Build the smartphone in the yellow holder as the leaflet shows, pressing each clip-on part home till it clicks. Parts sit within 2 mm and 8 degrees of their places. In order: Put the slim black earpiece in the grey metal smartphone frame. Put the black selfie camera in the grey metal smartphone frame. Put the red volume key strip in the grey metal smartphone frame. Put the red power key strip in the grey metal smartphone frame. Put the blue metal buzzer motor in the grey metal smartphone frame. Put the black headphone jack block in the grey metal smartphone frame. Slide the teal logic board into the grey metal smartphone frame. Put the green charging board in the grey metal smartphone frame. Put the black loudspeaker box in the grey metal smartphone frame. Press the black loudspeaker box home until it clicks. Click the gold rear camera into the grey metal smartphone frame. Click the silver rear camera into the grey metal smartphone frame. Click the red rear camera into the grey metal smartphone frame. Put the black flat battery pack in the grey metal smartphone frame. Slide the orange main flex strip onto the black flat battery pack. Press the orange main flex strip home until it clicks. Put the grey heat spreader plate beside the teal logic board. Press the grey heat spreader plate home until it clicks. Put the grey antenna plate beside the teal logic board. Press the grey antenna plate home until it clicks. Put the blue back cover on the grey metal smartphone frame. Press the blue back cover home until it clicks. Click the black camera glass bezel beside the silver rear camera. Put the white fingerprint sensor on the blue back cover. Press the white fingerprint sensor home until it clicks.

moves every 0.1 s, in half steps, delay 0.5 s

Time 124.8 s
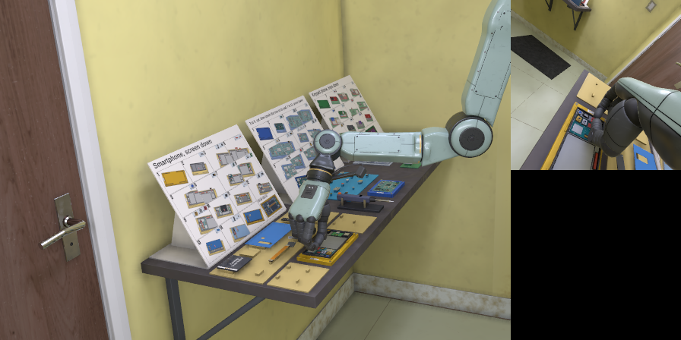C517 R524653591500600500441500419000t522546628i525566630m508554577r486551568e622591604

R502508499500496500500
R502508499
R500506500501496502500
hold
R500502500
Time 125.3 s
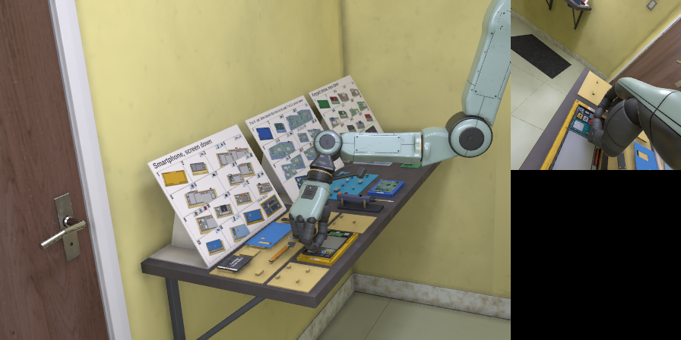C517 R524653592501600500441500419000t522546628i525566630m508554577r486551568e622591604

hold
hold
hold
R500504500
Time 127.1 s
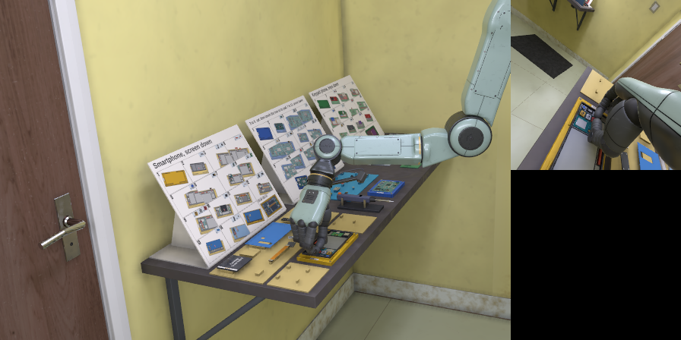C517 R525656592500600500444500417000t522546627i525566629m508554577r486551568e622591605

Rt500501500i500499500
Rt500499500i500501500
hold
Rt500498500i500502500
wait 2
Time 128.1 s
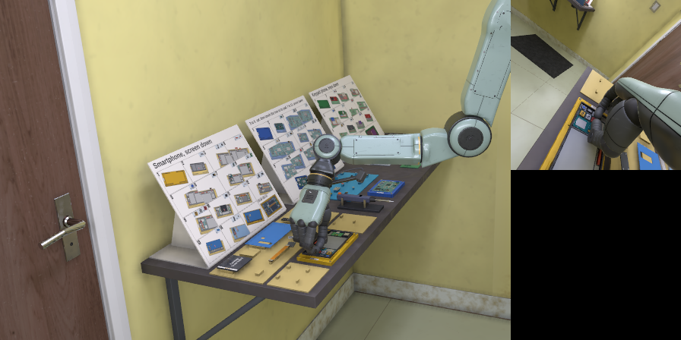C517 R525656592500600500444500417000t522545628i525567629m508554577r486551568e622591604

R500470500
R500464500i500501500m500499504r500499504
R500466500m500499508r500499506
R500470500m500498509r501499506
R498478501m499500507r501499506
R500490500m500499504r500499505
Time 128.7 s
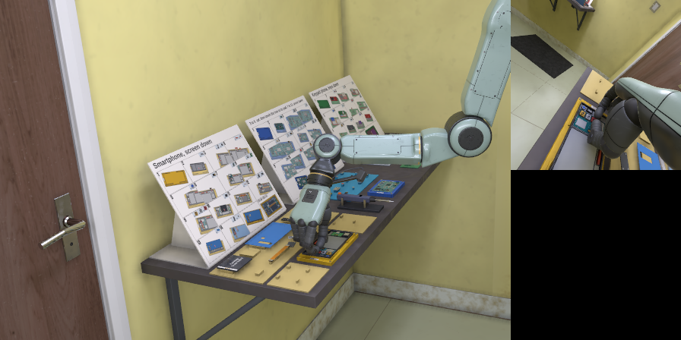C517 R525654592500600500444500417000t522544628i524569630m508554577r486551568e622591604

Rm500500503r500499504
Rm500501502
hold
Rt501500501i500500501
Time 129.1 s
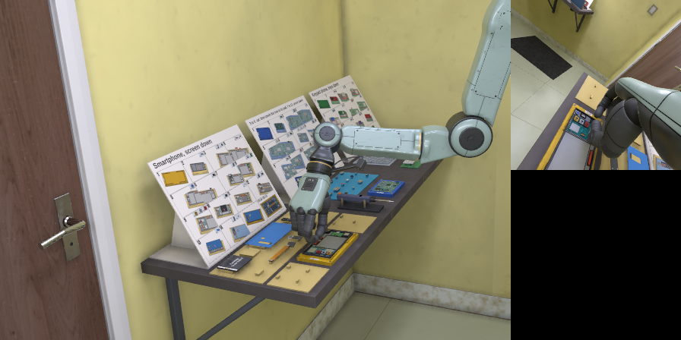C517 R525647592500600500444500417000t522544628i524570630m508552584r486550574e622591604

Rt501495506i499506508
Rt500482516i496522517
Rt500462520i495542518
Rt500455513i497542509
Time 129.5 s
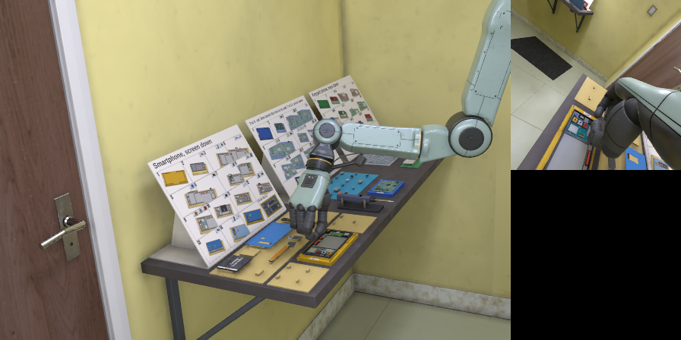C517 R525646592500600500444500417000t522543628i524570630m508552589r487548580e622591604

Rt499468503
Rt497483498i500512497
Rt497492498i500506498
hold
hold
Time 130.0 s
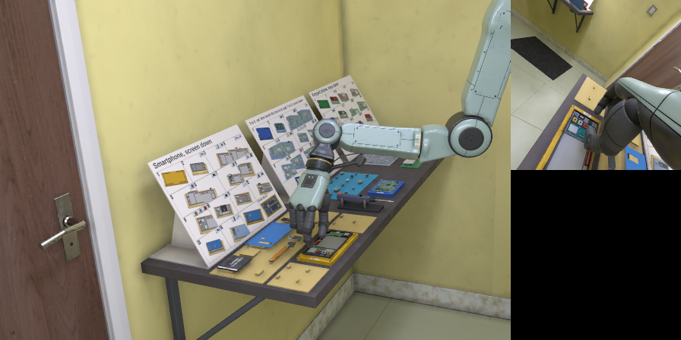C517 R525646592500600500444500417032t522523645i520596650m508553589r487548580e622591604

R489496499500508500500t500501501i500493502
R479492498500518500500t500505501i500489502
R468492497500526500500t500509501i500487501
R462494497500532500500t500511501i500489500
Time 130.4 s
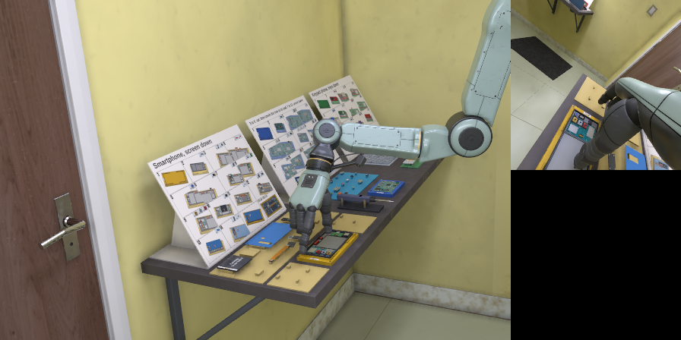C517 R525646592500600500444500417080t520489648i519624649m508553589r487548580e622591604

R459496496500534500500i500490500
R458498494501536502500t500506499i500490500
R458498494501536502500t500505499i500490500
R459498496501536502500t500507500i500490500
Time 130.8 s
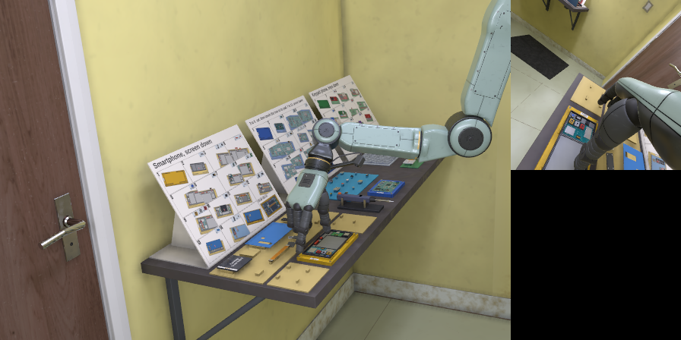C517 R522645591500600500439500421077t519489648i519618650m508553589r487548580e622591604

R459500496501536502500t500509500i500490500
R458500494501536502500t500510500i500489500
R459500496501536502500t500509500i500495500
R459500496500534500500t500509500i500495500
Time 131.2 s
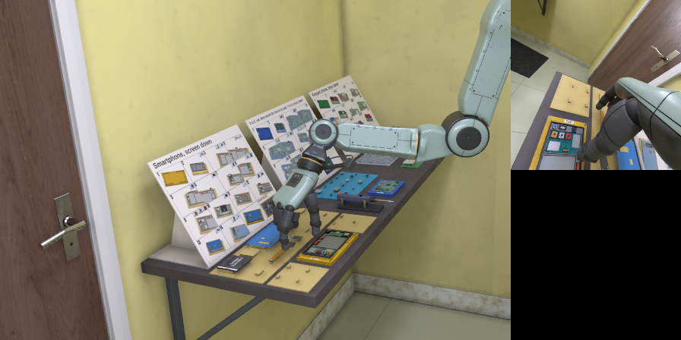C517 R513644591501600500420501439058t520501649i519603650m508553589r487548580e619591603

R458498494501534502500t500510500
R458500494501536502500t500510500
R459500496501536502500t500502499i500495499m500500499r500500499
R459502496500536500500t500500499i500499500m500500501r500500501
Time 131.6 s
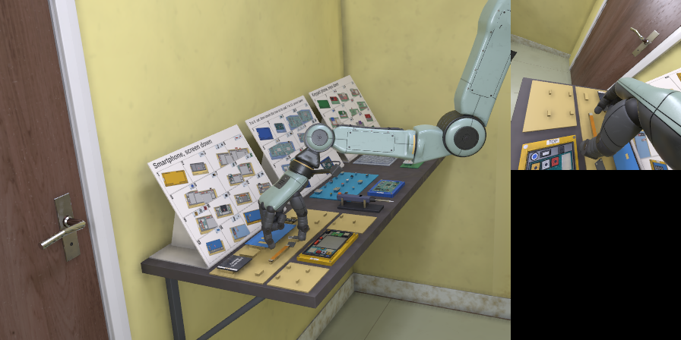C517 R504644589500600500407500464041t520511649i520590650m508553589r487548580e616590601

R458502494500536500500t500502500i500501500m500500501r500500501
R457502496502536501500t500504500i500498500m499500500r500500499
R459502496502534501500t500501500i500501500m499500500r500500499
R459502496500534500500t500501500m500500499
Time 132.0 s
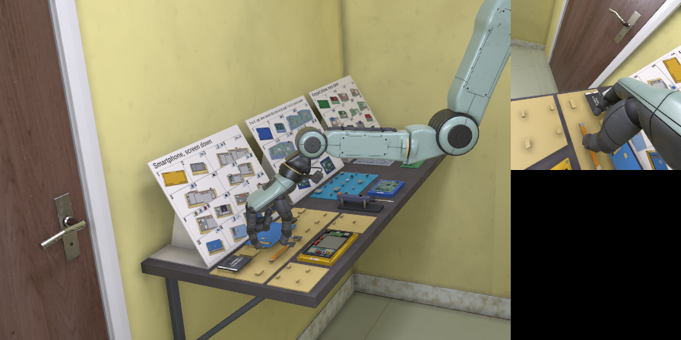C517 R495644588500600500401500490027t519523649i520585650m508553589r487548580e610587599

R459504496500536500500m501500500r500500501
R461504495502534501500
R469506495502526501500
R479506498500518500500
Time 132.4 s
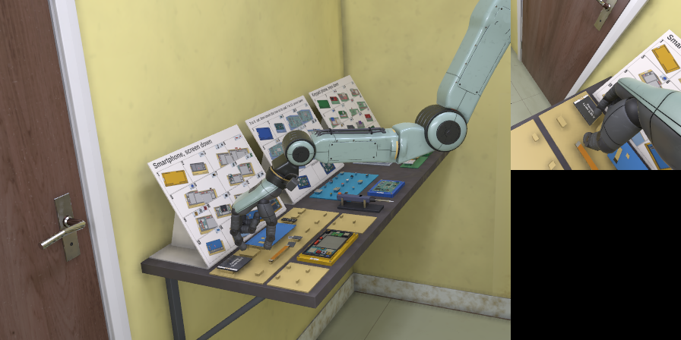C517 R485644587500600499402500517024t520526649i520584650m508553590r487548580e601583595

R489504499500510500500
hold
hold
hold
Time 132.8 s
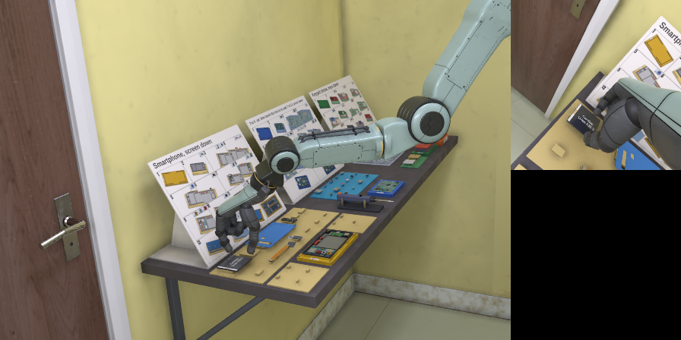C517 R476645586500600499410500543023t520527649i520585650m508553589r487548580e590576591

R502512499
R500520500
R500520500
R501514502
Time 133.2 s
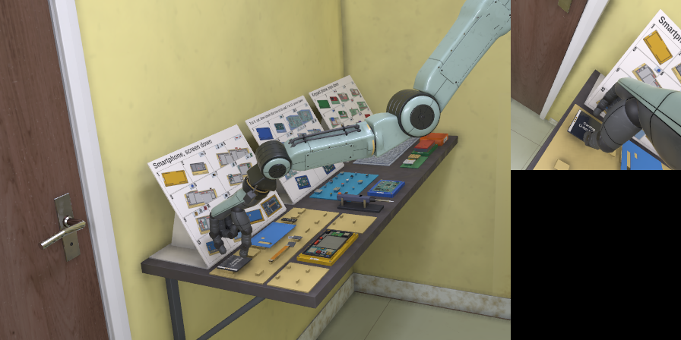C517 R473646586500600500414500551023t520527649i520585650m508552589r487548580e585572589

R501508502
R501504502
R500504500
R500504500
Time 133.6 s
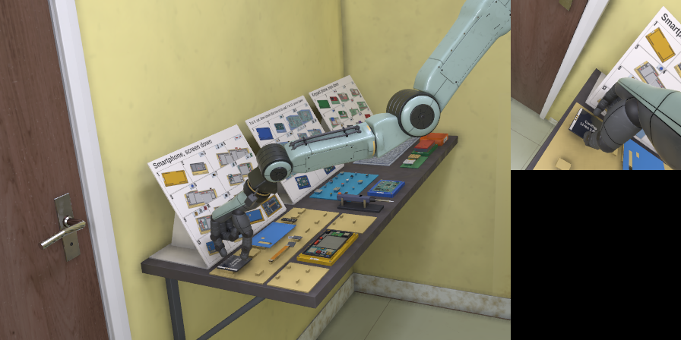C517 R473649586500600500414500550023t520527649i520585650m508552589r487548580e584572589

hold
Rt500502500i500498500
Rt500505500i500495500
hold
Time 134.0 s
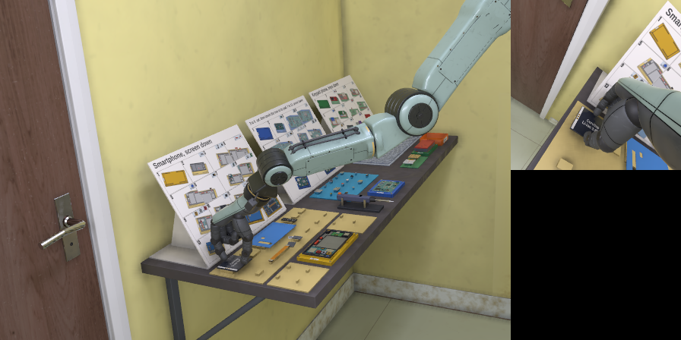C517 R473651586500600500414500550023t520527649i520585650m508552589r487548580e584571589

Rt499500500i501494500
Rt500503499i500496499
Rt500508498i501492498m500500498r500500497
Rt501514497i502487497m500499496r500500496
hold
Ri502486497m500500496r500500496
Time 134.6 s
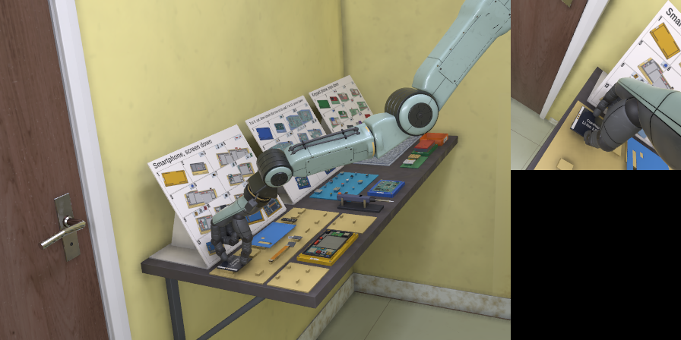C517 R473651586500600500414500550020t520528649i520583651m508552589r487548580e584571589

Rm500500496
Rm500500496r500500497
Rm500500496r500501497
hold
Rm500500496r500501497
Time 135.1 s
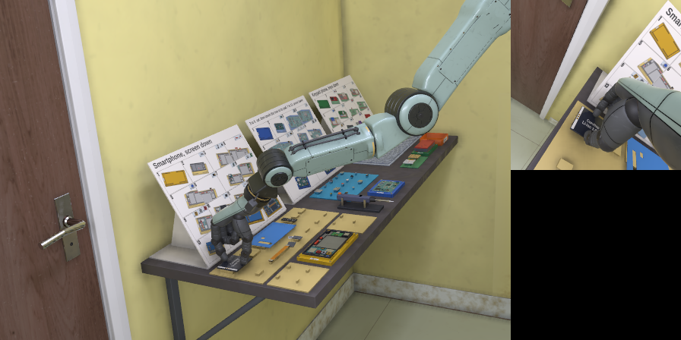C517 R473651586500600500414500550020t520528649i520583650m508552586r487548576e584571589

R504494501
R511488503m500501498r500501497
R526484509
R544486514m500502499r500502499
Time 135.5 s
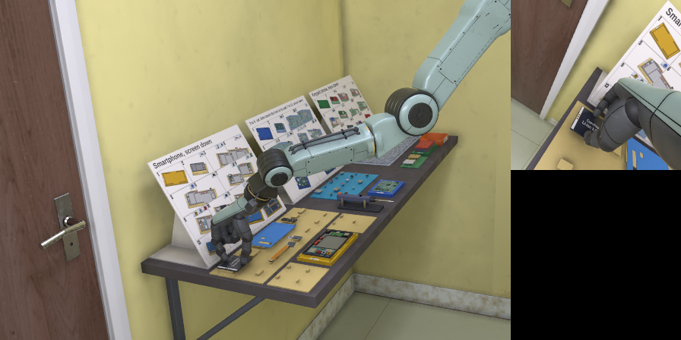C517 R473651586500600500414500550020t520528649i520583650m509552580r487549572e584571589

R563490521
R574492524499500498500
R583494525
R590496528
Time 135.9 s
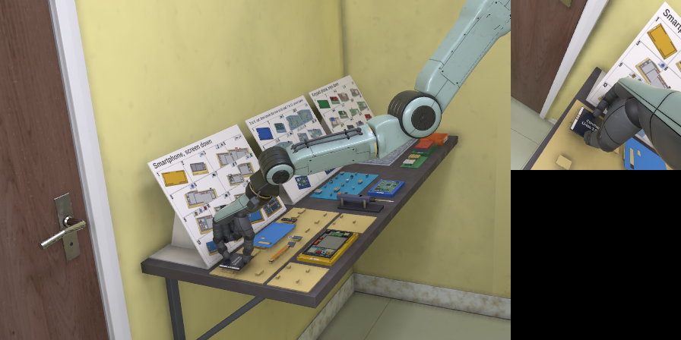C517 R475650587500600500414500550020t519528649i520583650m509553577r487550568e586573589

R593498531499500498500
R593498531
R593500531499500496500
R593502531
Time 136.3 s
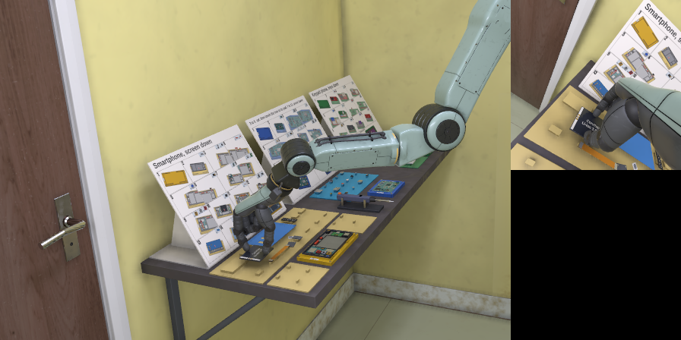C517 R489647591500600499414500550021t519528649i520583650m509554576r487552568e600583592

R585502527
R578502525
R565504520499500498500
R553504518
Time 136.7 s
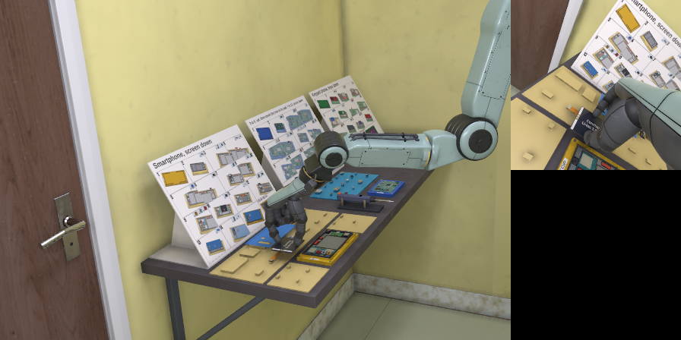C517 R510646597500600499414501550021t519528649i520583650m509554576r487552568e621591596

R537506512
R523506508
R511504503
R504502501
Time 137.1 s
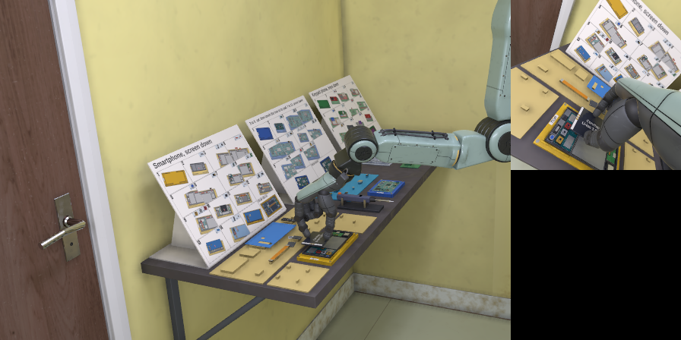C517 R528647603501600499414502550021t519528649i520583650m509554576r487552568e640594599

hold
hold
R501504502498500501500
R501510502496500501500
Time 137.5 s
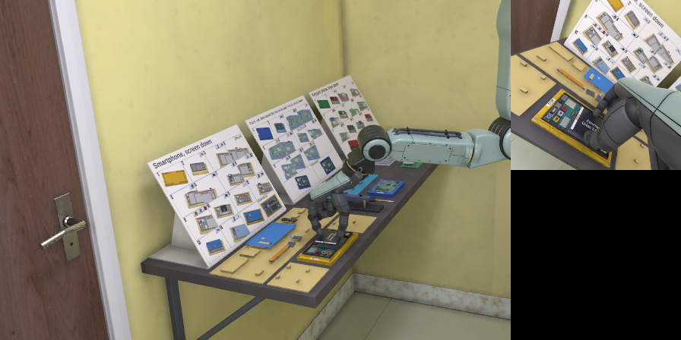C517 R535648606502600498414502550021t519528649i520583650m509554576r487552568e648595600

R502510501496500501500
R501506502496500501500
R500504500496500501500
R500504500
hold
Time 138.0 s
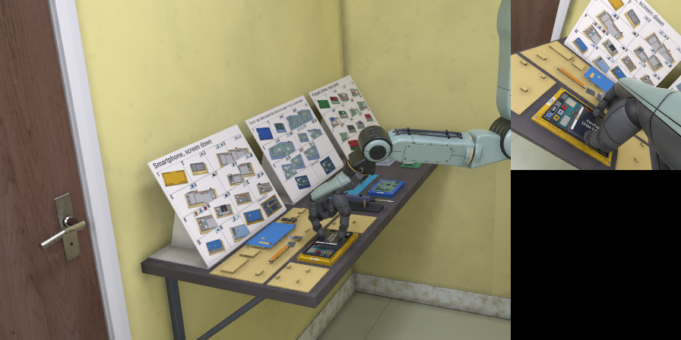C517 R536649606502600497414503550021t519528649i520583650m509554576r487552568e649595600

hold
hold
Rt501513497i502488497m500500501r500499500
Rt501508498i501493498m500499506r500498505
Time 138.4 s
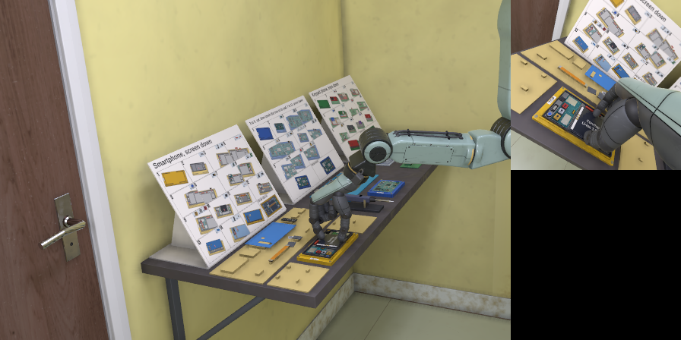C517 R536650606501600494414504550021t519528649i520583650m509554576r487552568e650595600

Rt500502499i500499499m499500507r500497509
R500496500t500501500i499501500m499498510r500500508
R500490500t500501500i499501500m500499508r500499507
R500484500m500499505
R500486500t500499500m500501503
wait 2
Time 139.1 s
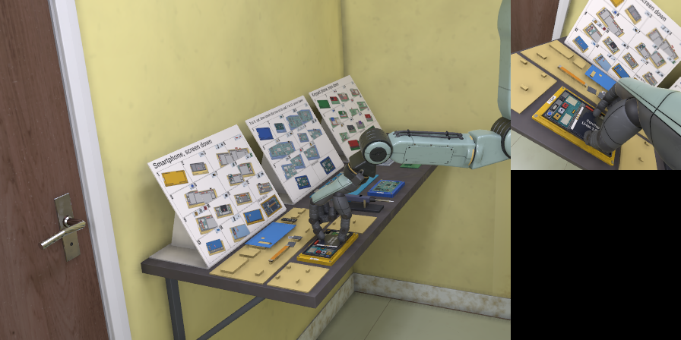C517 R536651606501600495414504550021t520528648i520583650m508553581r487549573e650595600

hold
R491496498500490500500t500496500i500503500
R484492494501480502500t500493500i500507500
R477492492501472502500t500490500i500509500
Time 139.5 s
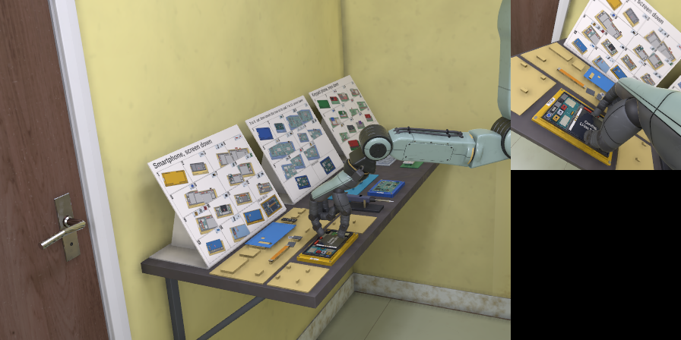C517 R536648606501600495414503550020t520529648i520584650m508552589r487548580e650595600

R475494493501466502500t500489500i500510500
R473494493501464502500t500489500i500511500
R472496492501464502500t500489500i500511500
R472498492501464502500
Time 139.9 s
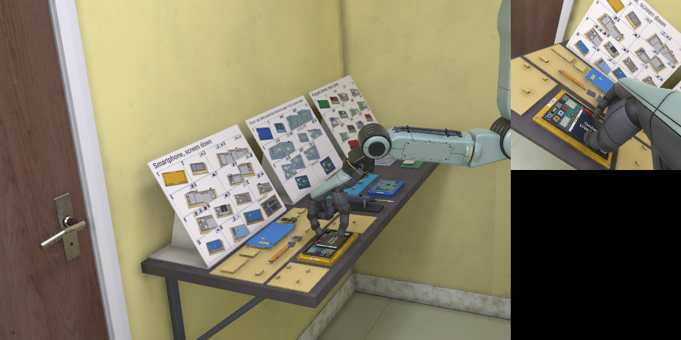C517 R534647605501600495411503546024t519526648i520586650m508553590r487548580e649595600

R472498492500464500500
R472498492498466501500
R472498492499466502500
R475498493501464502500
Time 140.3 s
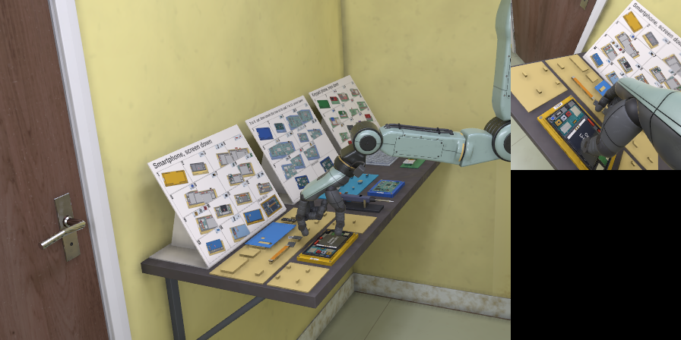C517 R529646604501600496402502521045t519513649i520600650m508553590r487548580e645595600

R473498493501464502500
R472500492501464502500
R472500492501464502500
R473498493500464500500
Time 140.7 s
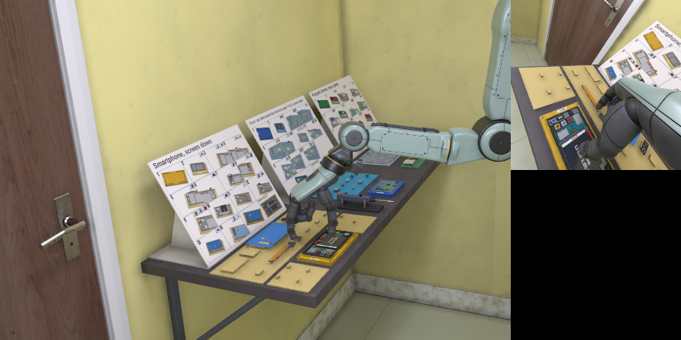C517 R522646602502600496400501491053t519507649i520605650m508553590r487548580e636594601

R475498493498466501500
R472500492499466502500
R472500492501464502500
R472500492500464500500
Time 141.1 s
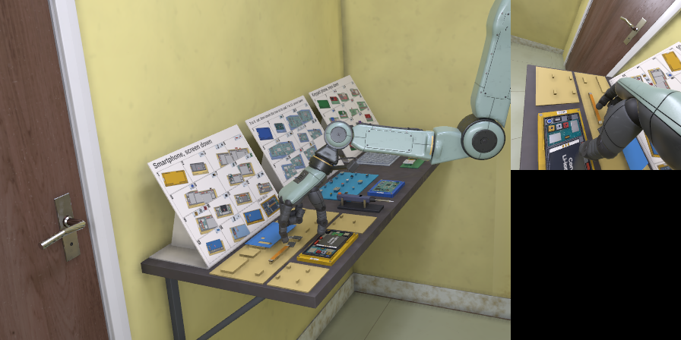C517 R517646600501600498406500467053t519507649i520605650m508553590r487548580e629593603

R472500492500466500500
R472502492501466502500
R475502493501464502500
R477502494500468500500
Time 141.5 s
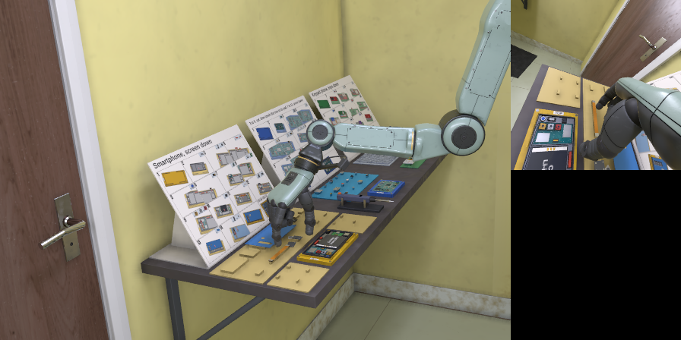C517 R511646598501600498418499442053t519507649i520605650m508553590r487548580e618590605

R482502495500476500500
R491502497500488500500
R498500499500496500500
hold
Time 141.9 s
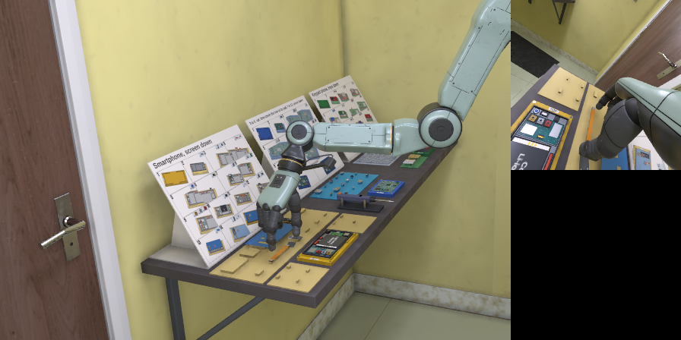C517 R505646596500600499437499422053t519507649i520605650m508553590r487548580e605585608

hold
R500512500
R500522500
R499520498
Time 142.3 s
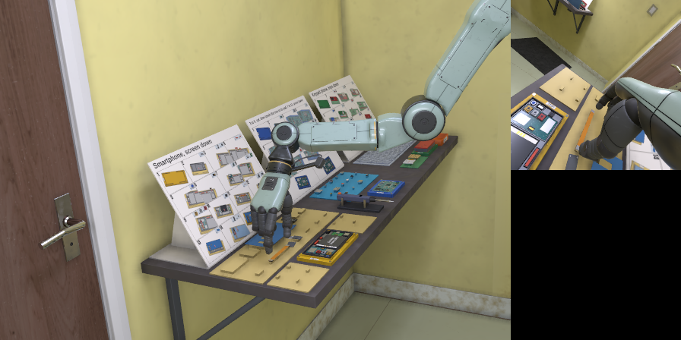C517 R501647595501600499449500414053t519507649i520605650m508553590r487548580e596580609

R499514498
R502508499
R502506499
R500504500
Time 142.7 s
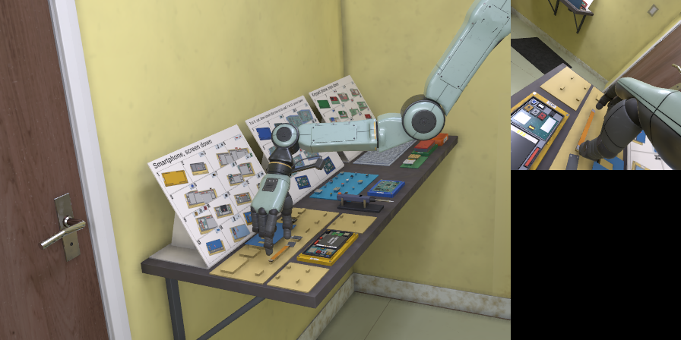C517 R502648595501600499450500414053t519507649i520605650m508553590r487548580e596580609

hold
R500502500i500501500
Rt500505500i500497500
Rt500507500i500496500
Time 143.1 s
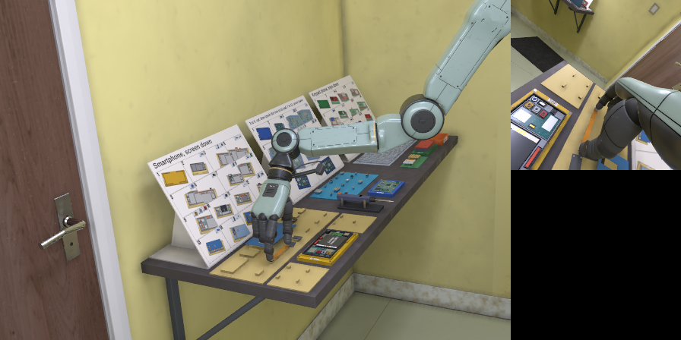C517 R502651595501600499450500414053t519507649i520605650m508553590r487548580e595579609

Rt500506500
Rt500505500i500496500
Rt500500501i500495500
hold
Rt500504500i500497500m500500499r500500499
